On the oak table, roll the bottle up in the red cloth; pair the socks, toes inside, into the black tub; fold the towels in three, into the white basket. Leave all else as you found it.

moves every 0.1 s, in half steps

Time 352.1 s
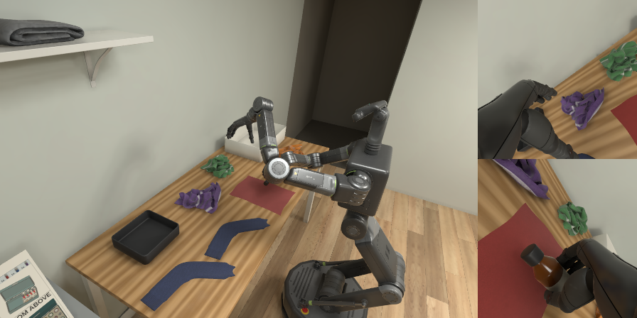C530 R559730594515595527412500548033t515520624i521566625m504568626r488570621l472563609e627712620 L512651563500600500588500452096t515512623i521394624m504394625r487393622l472396602e548652492

hold
R502512500
R502528500
R502546500 L502498500
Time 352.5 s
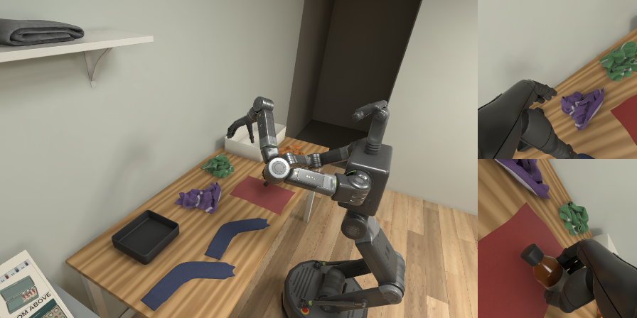C530 R559733594515595527412500548033t515520624i521566625m504568626r488570621l472563609e628713620 L512651564500600500588500452096t515512623i521394624m504394625r487393622l472396602e548652492

R504552500500498500500
R502558500
R502558500
R502552500
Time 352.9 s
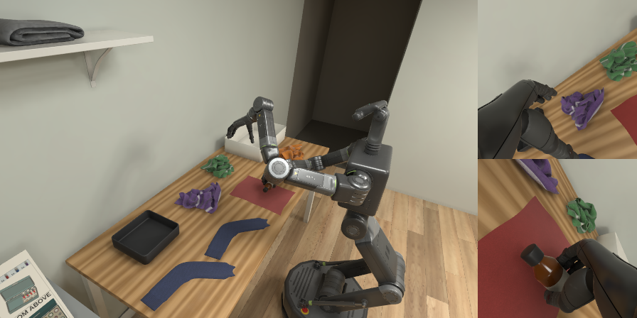C530 R559744594515595527412500547033t515520624i521566625m504568626r488570621l472563609e632717619 L512651564500600500588500452096t515512623i521394624m504394625r487393622l472396602e548652492

R504544500
R502534500
R502528500
R502520500
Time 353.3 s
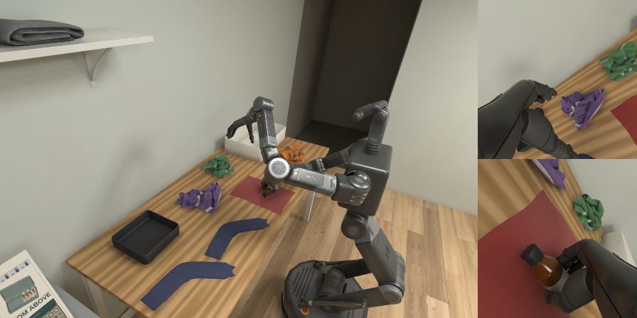C530 R559752594515595527412500547033t515520624i521566625m504568626r488570621l472563609e635720618 L512651564500600500588500452096t515512623i521394624m504394625r487393622l472396602e548652492

R502516500
R502514500
R502510500
hold
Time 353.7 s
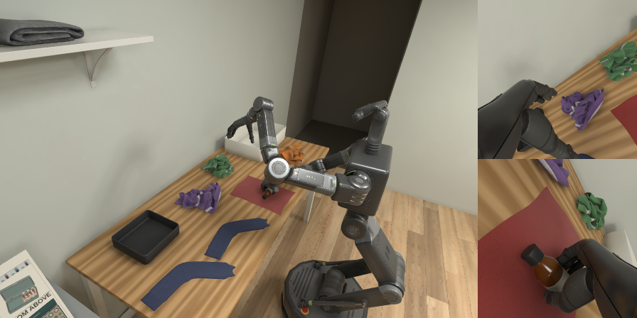C530 R559756594515595527412500547033t515520624i521566625m504568626r488570621l472563609e636722618 L512651564500600500588500452096t515512623i521394624m504394625r487393622l472396602e548652492

R502498500
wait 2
R502498500
R502500500e498494506
hold
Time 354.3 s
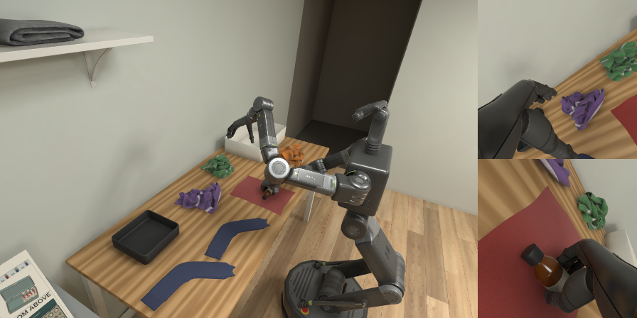C530 R559756594514595527412500547033t515520624i521566625m504568626r488570621l472563609e636721618 L512651564500600500588500452096t515512623i521394624m504394625r487393622l472396602e548652492

R502500500
R502500500
hold
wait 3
Rt501516497i500491498m500493497r500499500
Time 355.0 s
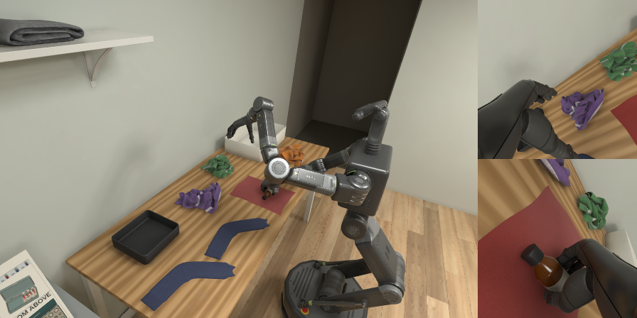C530 R559757594515595527412500547033t515520624i521566625m504568626r488570621l472563609e635721618 L512651564500600500588500452096t515512623i521394624m504394625r487393622l472396602e548652492

Rt500505499i500497499m500498499
Rt500499500i500501500m500501500r500501500l500501500
Rt499499500i500501500m500501500r500502500l500502500
Rt500499500i500502500m500502500r500503500l500503500
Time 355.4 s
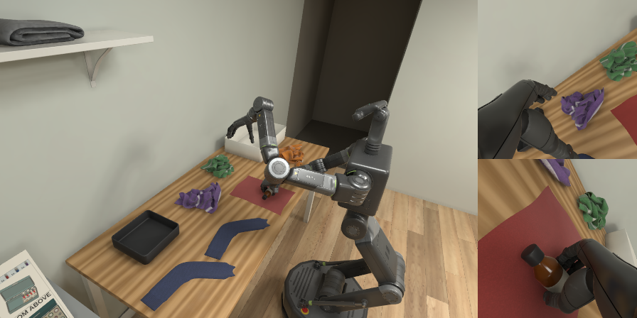C530 R559757594515595527412500547037t515517624i521568626m504570626r488571621l472565609e635721618 L512651564500600500588500452096t515512623i521394624m504394625r487393622l472396602e548652492

Rt500498500i500502500m500502500r500503500l500503500
R502498500t500497500i500503500m500503500r500503500l500503500
Rr500501500
hold
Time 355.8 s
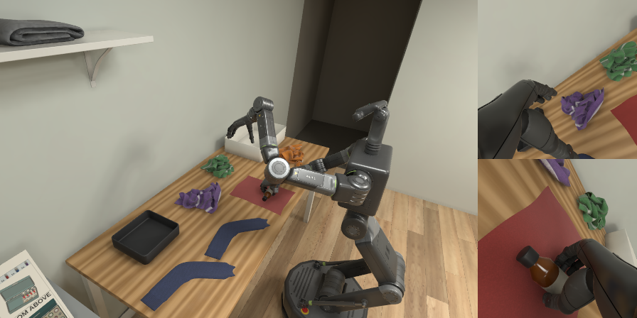C530 R559757594514595527412500547043t515514624i521571626m504573626r488574621l472568609e635721618 L512651563500600500588500452096t515512623i521394624m504394625r487393622l472396602e548652492

Rt500501500i500504500m500502500l500504500
Rt500500499i500505500m500504500r500503500l500508500
Rt500501500i500505500r500504500l500511500
Ri500503500
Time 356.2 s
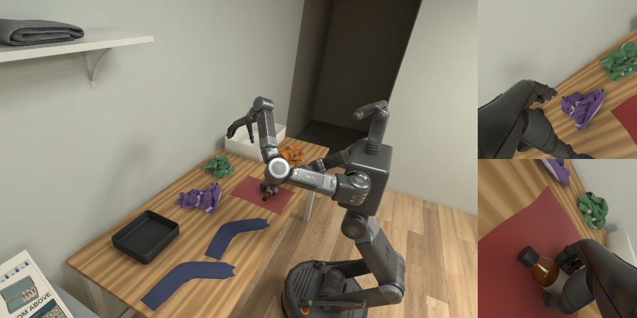C530 R559757594515595527412500547047t515515624i521576626m504576626r488576621l472577610e635721618 L512651564500600500588500452096t515512623i521394624m504394625r487393622l472396602e548652492

Rt500502501i500502500
Rt500499500i500503500m500503500r500503500l500503500
Ri500503500l500503500
hold
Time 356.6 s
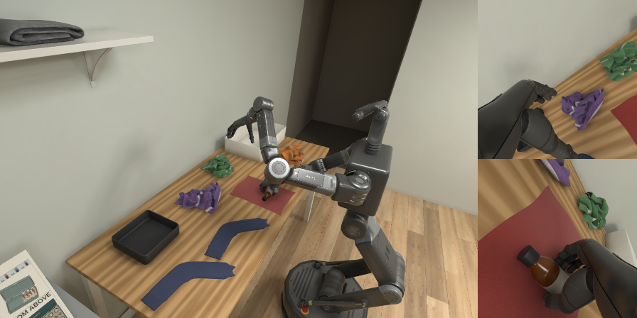C530 R559757594515595527412500547051t515514624i521579626m504579626r488580621l472582610e635721618 L512651564500600500588500452096t515512623i521394624m504394625r487393622l472396602e548652492

hold
Rt500498500i500502500m500502500r500502500l500502500
Rt500497500i500503500m500503500r500503500l500503500
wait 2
Rt500498500i500502500m500502500r500502500l501502500
Rt500497500i500503500m500503500r500504500l500503500
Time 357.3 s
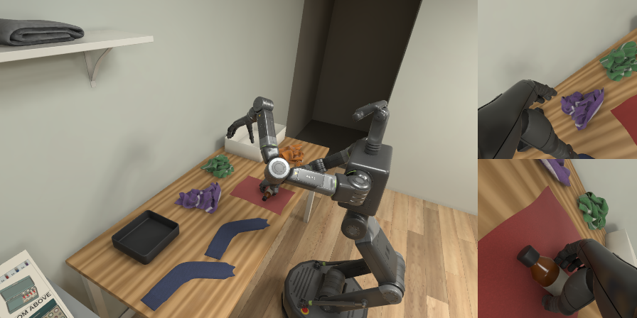C530 R559757594515595527412500547058t515510624i521583626m504583626r488583621l472586609e635721618 L512651564500600500588500452096t515512623i521394624m504394625r487393622l472396602e548652492

hold
Rl500501500
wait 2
R502482498 L512520496500504500500t500498501i500502501m500503500r500503500l500502501
R500466496 L520544492500510500500t500494502i500503501m500502500r500506500l500504502
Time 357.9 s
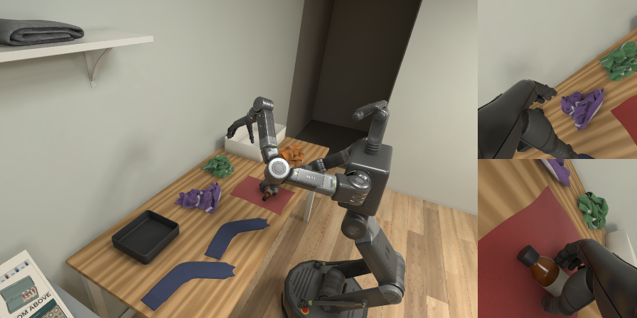C530 R559756594515595527412500547062t515508624i521585626m504585626r488586621l472588609e635721618 L512652563500600500588500452096t515512623i521395624m504394625r488394622l472396602e548653492

R498452494 L528570487500516500500t500480504i500510503m500506501
R498448492500498500500 L532580483500518500500t500498501i500503501m500504500l500501501
R498448494 L538588483500520500500t500498500i500504500m500505500r500504500
R500454496t500501500m500499500r500499500 L540586483500522500500t500504498i500500499m500504499r500505500l500502501
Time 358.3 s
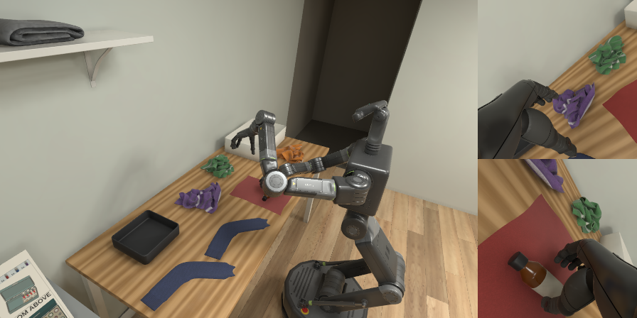C530 R558747593514595527412500547062t515508624i521585626m504585626r488586621l472588609e632718618 L518667561500600500582500442087t515503626i521401626m504400626r488400622l472399604e546665484

R506464500498496500500 L542580485500524500500i500500499m500504500r500505500l500502501
R514472506496492500500t500502500i500499500r500498500l500498500 L544574487500524500500t500498499i500500498m500505500r500505500l500504502
R522478512494486502500t500505500i500498500m500499499 L550572489500526500500t500496500i500502498m500505500l500505502
R530480517492480502500t500502500m500498500r500498500l500499500 L554572489498530500500t500489501i500498499m500503500r500501500l500504502e511544454
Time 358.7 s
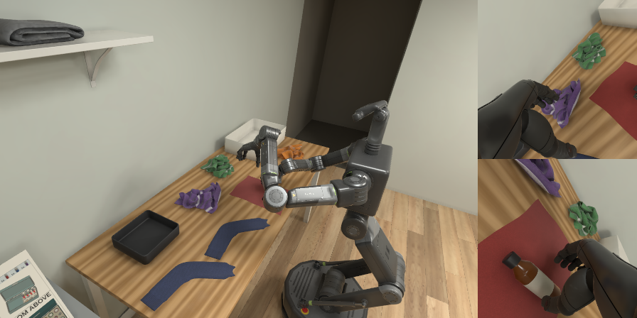C530 R560741594513596526409500542059t515510624i521584626m504584626r488585621l472586610e633717621 L525682558499600500571501430081t515501624i521406626m504406625r488406621l472403606e548677475

R538482521490474504500t500504500i500498500m500498500l500499500 L558572489498532498500t501473500i500507502m500508500r500502500l501504502
R545482523488470504500t500510500i500495500m500496500r500498500l500498500 L558572491500532498500t500497500i500502500m500504500r500505500l501504502
R551486523486466504500t500502500i500499500m500499500 L558570493500532498500t500503499i500506499m500504500l501503501
R551486525486462502500t500507499i500496499m500497499r500498500l500498500e577488562 L558568493500534500500t500500499i500498499m500504500r500505500l500504501
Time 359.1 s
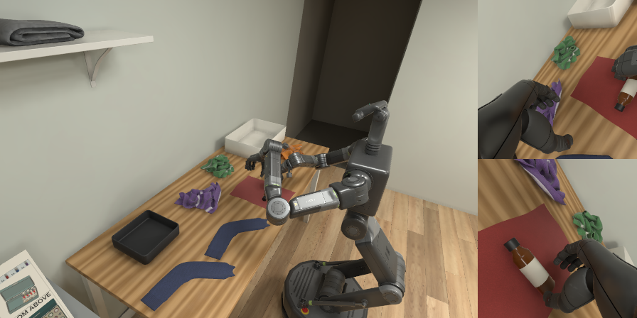C530 R566739597506597522404500527049t515517624i521581626m504581625r488583621l472584610e644718631 L535695556500600500557500418062t516487625i521410627m504411625r488409621l473407608e550685466

R551488525486462502500t500496500i500500499m500499500e579484562 L558566495500534500500t501482497i500504500m500507499l500503501
R548490521486462502500t500497500i500499500r500498500l500498500 L556564497500532500500t500499500i500501499m500504500r500504500l500504501
R544494515488464500500 L550562499500530500500i500507499m500501500
R538494511490466500500t500499500m500499500r500498500 L544558499500530500500t499510501i500497499m500500501l500503500
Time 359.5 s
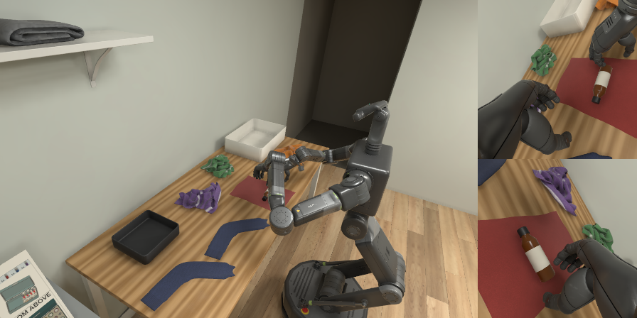C530 R576737601500599513400500499050t515515624i521580625m504580625r488581621l472582610e659715641 L546709555500600500535500406057t516486624i521413625m504416625r488414621l473413609e554692460

R532496507492468500500i500499500 L542556499500528500500i500502500r500502500
R530502503494468498500l500499500 L540556501500526500500r500503500l500502500
R528506501496468498500 L538554503500526500500t500491499i500507500m500502499r500502500
R526510499496466498500r500499500 L536554505500528500500t500499500i500502500m500502500r500502500l500502500
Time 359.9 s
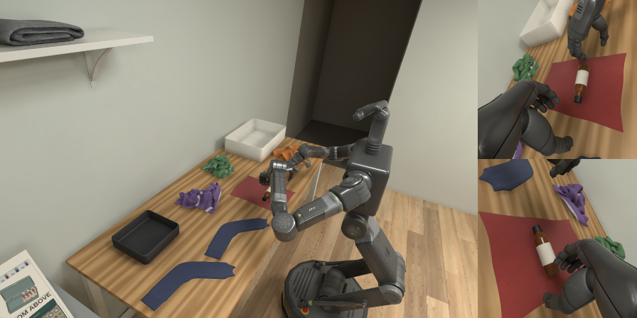C530 R582737602498600509403500477049t515515624i521579625m504579625r488580621l472581610e668711646 L554720555499600500518500402057t515488625i521415625m504417625r488417621l473415609e557697458

R526512499494466498500t500505500i500498500m500499500 L536552505500528500500m500501500
R526516499494466498500t500501500r500498500 L536554507500528498500t500493500i500505500m500504500r500502500l500502500
R526518499496466498500t500506500i500497500m500498500l500499500 L534552507500526498500t500499500i500502500m500502500
R524520499496466498500t500499500i500499500 L534550509500526500500t500495500i500503500r500503500l500502500
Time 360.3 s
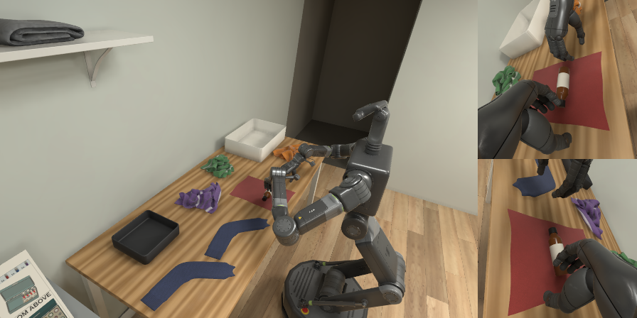C530 R586740601498600505410500456045t515517624i521577625m504578625r488578621l472581610e674709649 L560731557500600500499500400048t515483625i521419625m504420625r488419622l473417609e559702457

R524520499496466498500 L532548507500526500500t500502500i500502500m500501500
R522522498496468498500t500498500m500499500r500499500l500499500 L530546507500524500500t500501500i500503500m500502500r500502500l500502500
R522522498498470498500 L528544507500522500500t500497500i500502500m500501500
R520520498498470498500 L528540507500522500500t500491499i500504500m500502500r500502500l500502500
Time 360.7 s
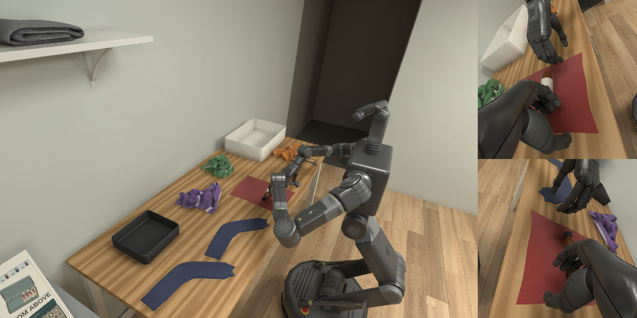C530 R590745601498600502422500438045t515517624i521576625m504576625r488577621l472579610e678707650 L566740558500600500483500401047t515484625i521421625m504422625r488421622l473419609e561706459

R518518498498472496500t500501500i500499500l500499500 L526536507502520500500t500498500i500501500m500501500
R516516498496476498500t500501500i499500500r500499500 L524534505500518500500t500492498i500506499m500504499r500503500l500503500
R514514498498480498500t500505500i500497500m500499500l500499500 L520530506500516500500t500504500i500501500m500502500l500502500
R512510498498482498500t500501500i500500501m500499500 L516524504500514500500t500503500i500501500
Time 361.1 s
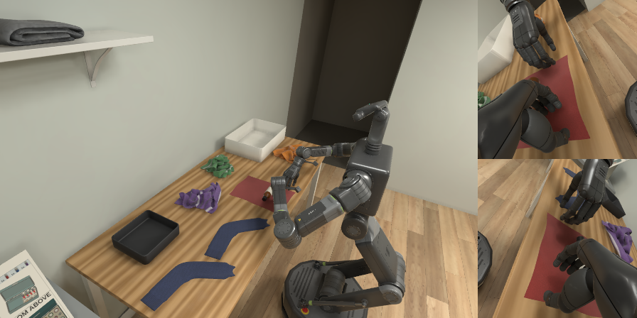C530 R594748601499600500433500426043t515518624i521576625m504576625r488576621l472579610e679707651 L571747560500600500471500404036t515477623i521426625m504425625r488424622l473422609e562709461

R508506498i501500500 L510514502
hold
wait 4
R500498498
R500498496 L502496498
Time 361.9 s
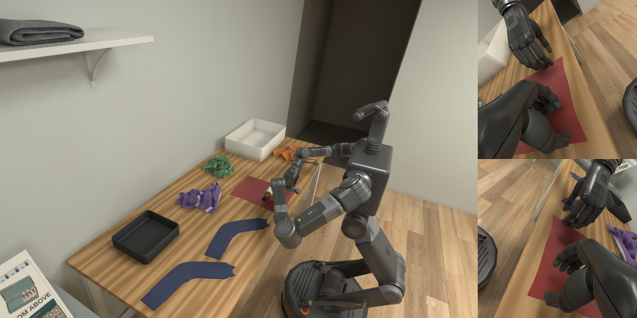C530 R594749601500600500437500422042t515519624i522576625m504575625r488576621l472578610e678707651 L572749560500600500468500405041t515481624i521425625m504424625r488424622l473422609e563710461

hold
hold
hold
R502510496 L502510498
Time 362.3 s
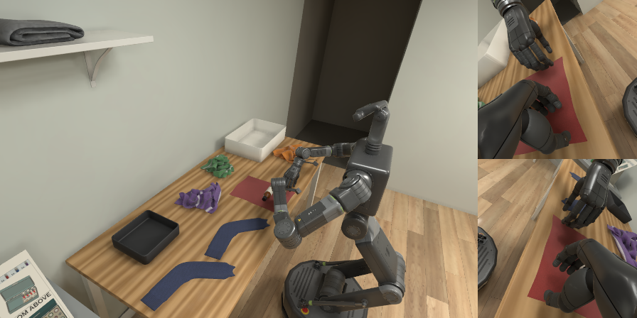C530 R594749600500600500437500422042t515518624i522576625m504575625r488576621l472578610e678707651 L572749560500600500468500405041t515481624i521425625m504424625r488424622l473422609e563709461

R504522494 L504522498
R506532492 L508532496
R504530494 L508530498
R502524496 L506526498
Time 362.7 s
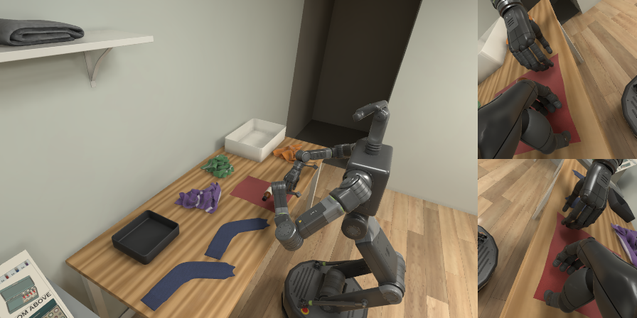C530 R595754599500600500437500422042t515518624i522576625m504575625r488576621l472578610e679709649 L573754560500600500468500405041t515481624i521425625m504424625r488424622l473422609e564711461

R502518498 L502518498
R500512500 L500512500
R500510500 L500510500
R500508500 L500508500
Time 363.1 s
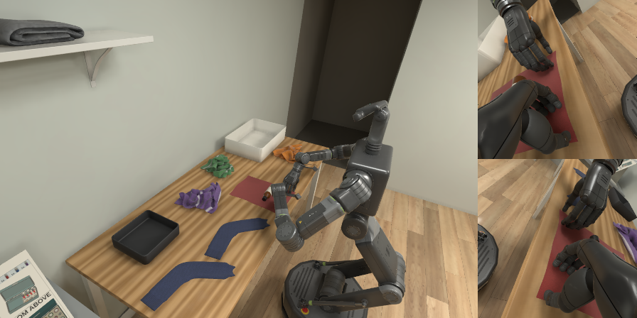C530 R595758599500600500437500422042t515518624i522576625m504575625r488576621l472578610e679710649 L573757560500600500468500405041t515481624i521425625m504424625r488424622l473422609e565712461

R502506498 L502506498
hold
hold
hold
R500500500 L498500500
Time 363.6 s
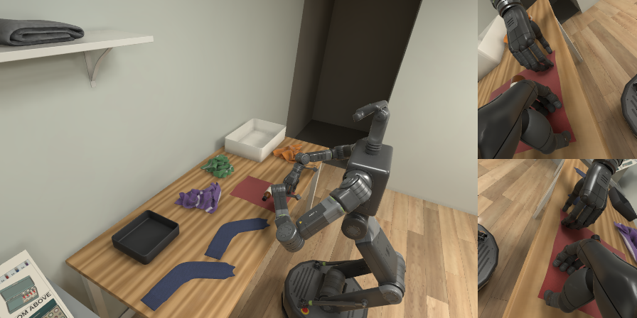C530 R595758599500600500437500422042t515518624i522576625m504575625r488576621l472578610e680710649 L573758559500600500468500405041t515481624i521425625m504424625r488424622l473422609e565713460

R500502500 L498504498
R500504500 L498506498
R500506500i499500500 L498506498
hold
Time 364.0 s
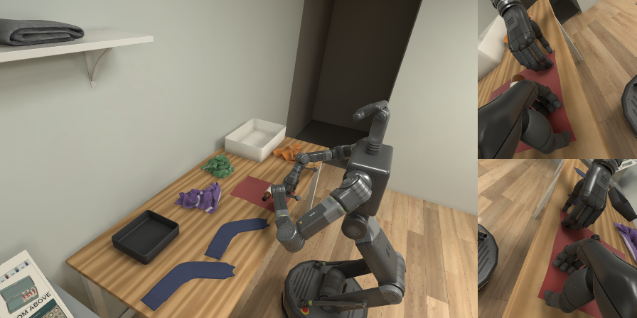C530 R595758599500600500437500422042t515518624i521575625m504575625r488576621l472578610e680710649 L573759559500600500468500405041t515481624i521425625m504424625r488424622l473422609e565713460

hold
R500504500498498502500 L498504498502500500500
R500502500t500502500i500498500m500499500r500498500l500499500 L498502498504500498500t500499500i500501500m500502500r500502500l500502500
R498502500496500502500t501510499i500495500m500498500r500494500l500494500 Lt501491499i500505500r500506500l500506500
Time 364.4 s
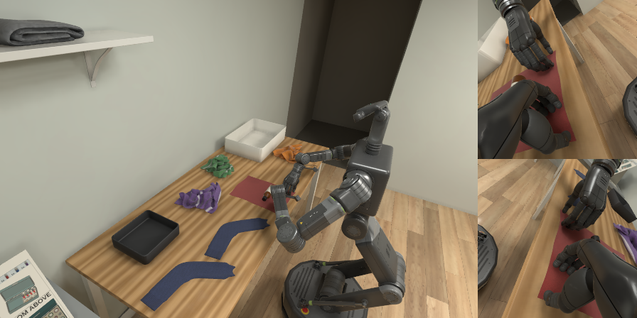C530 R595758599499600499438499422042t515518624i521575625m504575625r488575621l472578610e680710649 L573758559501600502468502405041t515481624i521425625m504425625r488425622l473423609e566713460

R498502498t502522495i500489498m500494498 L500502500t501479496i500511498m500505499
R498504498t503536488i500482495m500490497r500495500l500494500 L500502502t503465489i500518496m500509498l500504500
R498502496t499497501i500500501m500499500r500499500l500499500 L502502504t504465486i500520494m500512497r500504500l500504500
R498500496t499491504i500503502m500501502r500497500l500497500 L502500504t502480492i500513497m500510498r500506500l500506500
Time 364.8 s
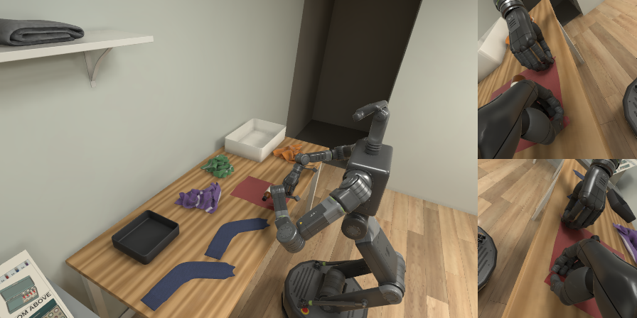C530 R594759599499600498437498422005t517544618i521561623m504567623r488570621l472572610e680711648 L573759560501600502468502405000t517451616i521441622m504434623r488430622l473429609e566713460

R498498496t499493504i500501501m500500501r500494500l500495500 L502498504t500496499i500506499r500506500l500506500
R498500496t501508498i500496499m500496500l500494500 L502498504t499504503i499502500m500501501r500503500l500503500
R498502496t501510497i500494498r500495500 Lt498516507i500496502m500497502r500499500l500499500
R498500496t500506499i500496500m500497500l501497500 L502498504t498523508i500492502m500495502r500497500l500497500
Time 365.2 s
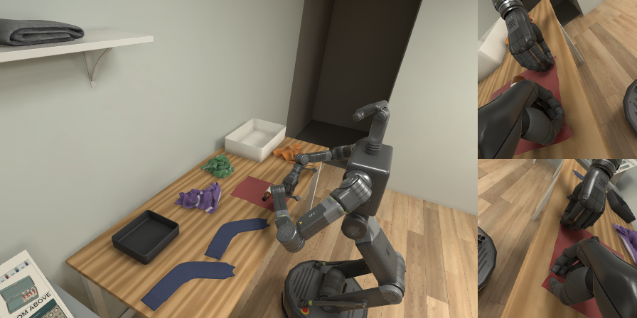C530 R594759598499600498437497422008t516541621i521561623m504566624r488563621l472566610e679711648 L573759561501600502468502405003t516457620i521441624m504437624r488435622l472433609e566714461

R498500496m500498500r500498500l501498500 Lt499519506i500493502m500497502r500499500l500499500
R498500496t500505499i500496500m500497500r500498500l500498500 L502500504i500494502
R498500496t501508497i500495498m500496499r500497500l500497500 L502500504t500502501i500499501m500501501r500503500l500503500
R498500496t501506498i500496499r500497500l500497500 Lt500496500i500501500r500506500l500505500
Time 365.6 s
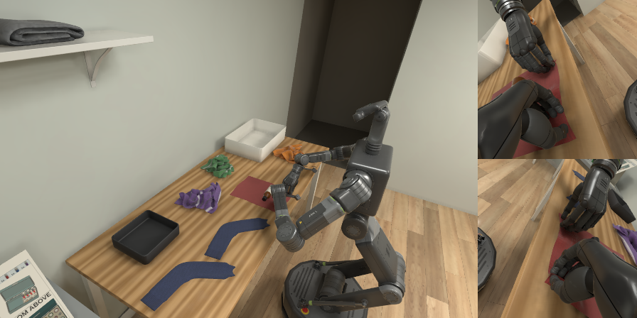C530 R593759597499600498437497422001t516544620i521558623m504562624r488561621l472563610e679711648 L574758562501600502468502405019t515470624i521436625m504436625r488435622l472433609e566714461

R498498496t500506498i500496499m500497500l500497500 L500502502t501486496i500506498m500503499l500505500
R498498496t501510496i500493498m500497499 L502502504t503473490i500513495m500506497l500504500
R498498496t502514494i500491497m500496499r500498500l500498500 Lt504466483i499519493m500510496r500502500
R498500496t502518491i499488495m500495498 L502500504t504472484i499516493m500509496
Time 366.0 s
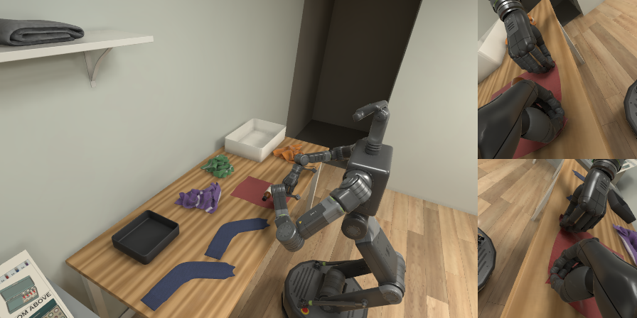C530 R593759597499600498437497422000t516546620i521558624m504558623r488558621l472560610e678712648 L574759562501600502468502405000t516449617i521442623m504443622r488440622l472438609e566714462

R498500496t503521488i499485494m500495498 Li499516494r500502500l500502500
R498500494t504525486i499482493m500494499r500498500l500498500 L502498504t504480488i499518493m500505499r500502500l500503500
Rt504525485i499481492m501494498 L502498504t500516508i501496502m500496504
R498500496t504526484i498480492m501494498 L502498504t500515508i501500502m500499504r500502500
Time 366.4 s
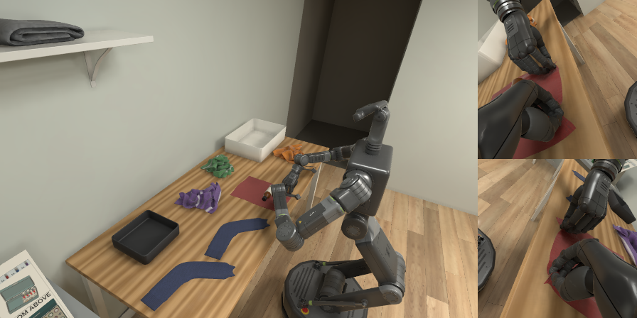C530 R592759596499600498437497422000t516549619i523557624m504557623r488556621l472558610e677712647 L574759563501600502468502405000t515452620i519441624m504443624r488442622l472441609e566714463

R498500496t504526484m501493497r500498500l500498500 Lt500514506m500499502
Rt504523487i498482493 L502500502t500505502m500499501
R498500498t504521488m500494498r500498500l500498500 Lt500503500i500502500m500500501
Rt504519490i499483493m500494498r500498500 Lt500503501m500500501
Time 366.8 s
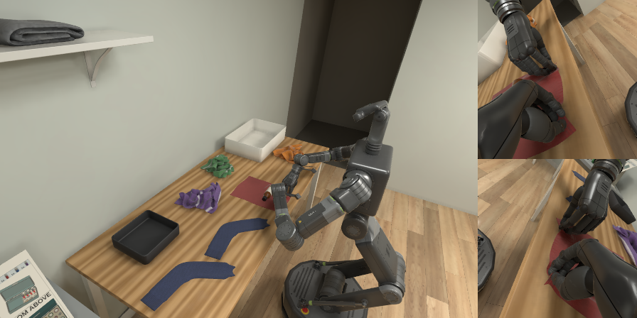C530 R592759596499600498437497422000t516549619i525555624m504557624r488554621l472556610e677712647 L574758564501600502468502405003t515461624i521444625m504444625r488444622l472441609e566714463

Rt503521488i496483492m500492497l500498500 Lt500499501i500503500m500503500r500503500l500503500
Rt505526484i495481491m501491496 Lt500496501i500505500m500505500r500505500l500505500
Rt505527483i495480491m501490496r500499500 Lt500495500i500505500m500506500l500506500
Lt500493500i500505500m500505500r500505500l500506500
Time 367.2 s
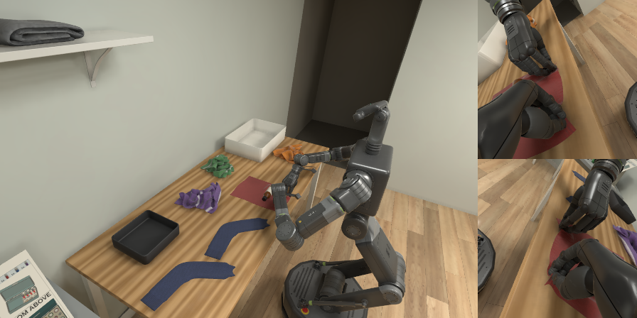C530 R592759596499600498437497422000t516550620i524555625m504557624r488553621l472555610e677712647 L574758564501600502468502405000t515459625i521448626m504449626r488448622l472446609e565714463

Rt505527482i496479490 Lt500493499i500506499m500506500r500505500l501506500
Rt505528482m500489495r500499500l500499500 Lt500495499i500502499m500501499
Ri495479490 Lt502478492i499513495m501508497r500503500
Rr500499500 Lt505462482i497521490m501511494
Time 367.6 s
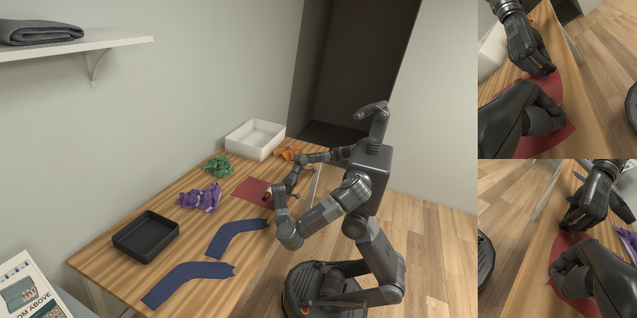C530 R592759595499600498437497422000t514550620i522555625m503557624r488552621l472554610e677712647 L574758564501600502468502405000t514458625i522451625m505452626r488453622l473451609e565714463

Ri497478489 Lt507452471i496526486m501514492
Rr500499500
Lt507456473
hold
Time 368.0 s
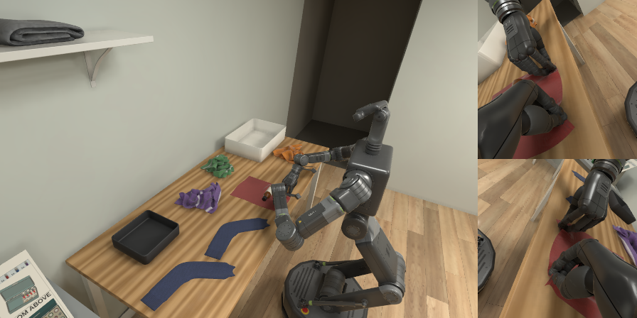C530 R592759596499600498437497422000t514550620i523555625m503557624r488551622l472554610e677712647 L574759564501600502468502405000t514452624i522451625m504453625r488453622l473452609e566714463

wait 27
R498494502 L496494500
R496484502 L494484502
R492474504 L492474504m501513493
R492468504 L492468504
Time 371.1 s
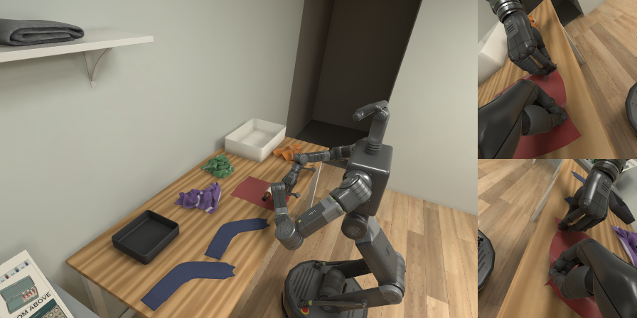C530 R591756596499600498437498422000t514550620i523555625m503557624r488551622l472554610e676711648 L573756564501600502468502405000t514452624i522451625m504453625r488453622l473452609e565714464

R492470504 L492470502
R494474502 L494474502
R496484500 L498484500t501505501i499499500m500497500r500496500l500496500
L500492500t501505500i500498500m499497500
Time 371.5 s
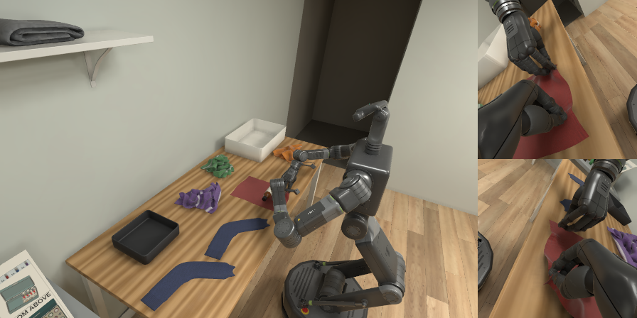C530 R590752597499600498437497422000t514550620i523555625m503557624r488551622l472554610e674710648 L572752565501600502468502405000t514452624i522451625m504452626r488453622l473452609e563712465

Lt500505499i500499500m499497500
Lt500499498i500502499
Lm500499500
Lt500496499i499503500m500501500
